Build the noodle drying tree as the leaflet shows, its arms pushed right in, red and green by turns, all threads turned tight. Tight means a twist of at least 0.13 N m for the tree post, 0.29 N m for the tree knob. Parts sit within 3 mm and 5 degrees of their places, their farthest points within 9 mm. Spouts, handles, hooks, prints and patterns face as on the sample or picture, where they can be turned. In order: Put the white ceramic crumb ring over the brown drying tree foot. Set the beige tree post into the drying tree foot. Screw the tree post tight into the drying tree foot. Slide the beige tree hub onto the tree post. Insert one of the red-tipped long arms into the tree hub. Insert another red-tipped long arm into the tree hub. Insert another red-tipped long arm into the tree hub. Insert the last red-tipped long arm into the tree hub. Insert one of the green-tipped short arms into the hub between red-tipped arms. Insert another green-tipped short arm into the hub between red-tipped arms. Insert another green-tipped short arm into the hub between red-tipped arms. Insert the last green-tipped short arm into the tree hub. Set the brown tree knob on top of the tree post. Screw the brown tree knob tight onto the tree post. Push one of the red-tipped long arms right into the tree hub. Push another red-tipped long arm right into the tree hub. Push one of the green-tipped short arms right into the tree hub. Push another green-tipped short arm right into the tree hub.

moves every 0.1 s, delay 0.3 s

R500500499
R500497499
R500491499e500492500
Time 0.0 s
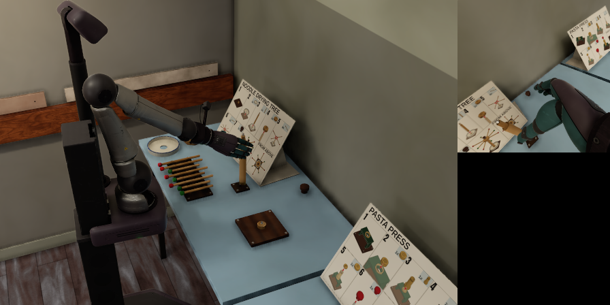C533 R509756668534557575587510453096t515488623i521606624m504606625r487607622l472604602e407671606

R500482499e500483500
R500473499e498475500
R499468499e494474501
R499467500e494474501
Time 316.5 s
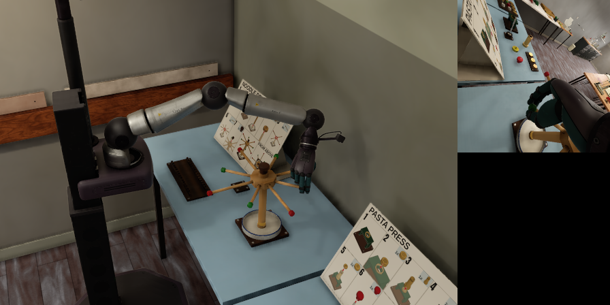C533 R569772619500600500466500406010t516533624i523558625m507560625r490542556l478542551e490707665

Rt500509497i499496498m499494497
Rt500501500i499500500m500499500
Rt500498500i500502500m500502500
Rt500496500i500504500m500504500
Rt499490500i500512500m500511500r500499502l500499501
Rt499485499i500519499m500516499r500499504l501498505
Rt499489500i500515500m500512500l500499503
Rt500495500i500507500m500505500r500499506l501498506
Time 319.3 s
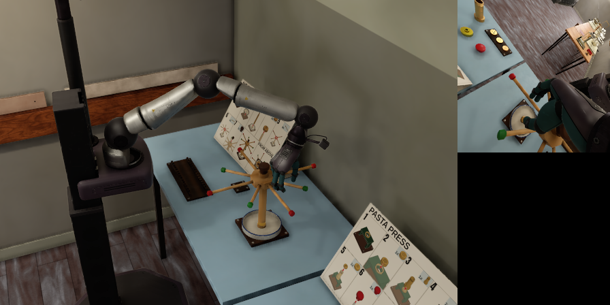C533 R549761610513598517421520442042t515518624i524575625m506575626r490540566l478539559e484690657

R471498489507522497500
R471498489508522497500
R471499489508522498500
R471499489508522498500
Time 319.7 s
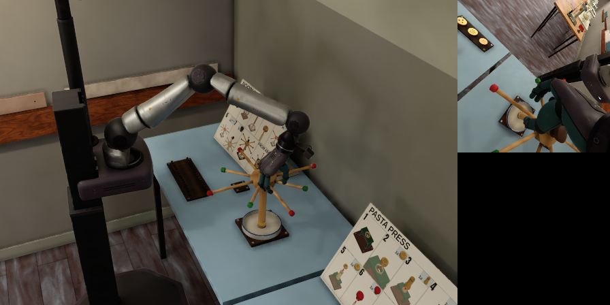C533 R540760606521596521410527465042t515518624i524575625m506575626r490540566l478539559e480684654

R471501490508521498500
R472502489507521497500
R473505489507521497500
R475507488507522497500
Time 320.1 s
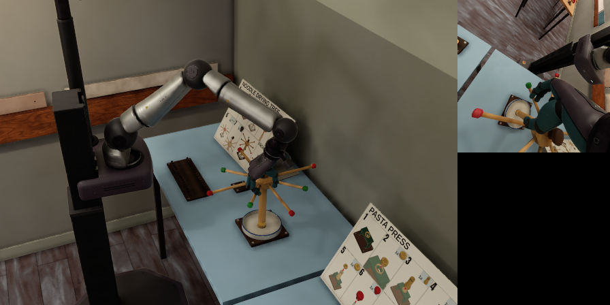C533 R530760603529593523405532493042t515518624i524575625m506575626r490540566l478539559e476678650

R477513489508521498500
R480520490507518498500
R485526493505513499500e505507492
R491528496
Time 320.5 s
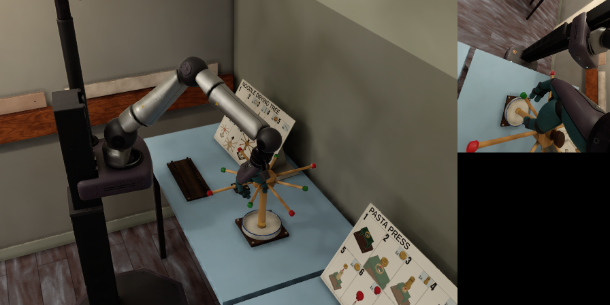C533 R523762599537590523407534516042t515518624i524575625m506575626r490540566l478539559e474676647

R496522499
R498513500
hold
hold
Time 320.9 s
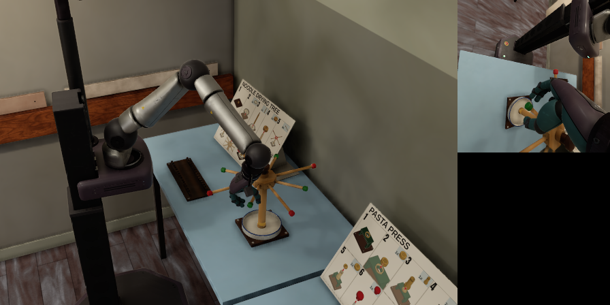C533 R519770597542588522411534531042t515518624i524575625m506575626r490540566l478539559e474677644

hold
Rt500505500i500496500m500494500
hold
Ri500496500m500494500
Rt500504500i500496500m500494500
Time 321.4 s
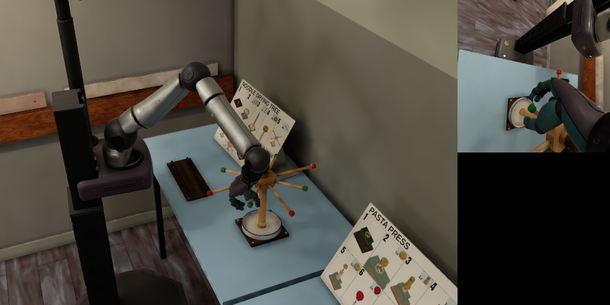C533 R519773597541588522411534531042t515518624i524575625m506575626r490540566l478539559e476678643

Rt500504500i500496500m500494500
Ri500496500m500494500
Rt500504500i500496500m500494499
Rt500504500i500496500m500494499
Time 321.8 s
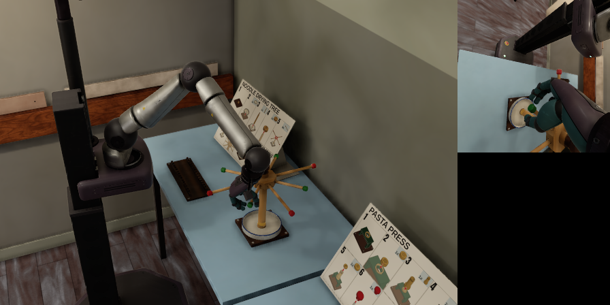C533 R519773597541588522411534531031t515523624i524570625m506568626r490540566l478539559e476678643

Rt500504500i500496500m500495500
Rt500504500i500496500m500495500
Rt500502500i500496500m500501500
Rt500499500i500496500
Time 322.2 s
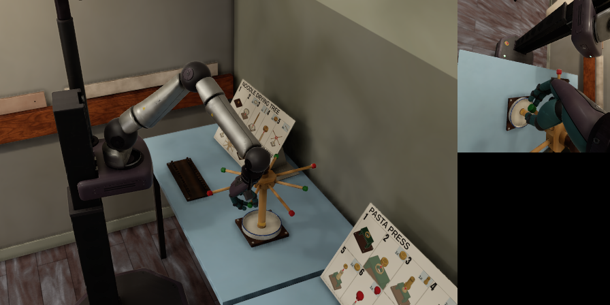C533 R519773597541588522411534531020t515528624i524565625m506561625r490540566l478539559e476678643

Ri500496500
Ri500495500
Ri500495500
Ri500495500
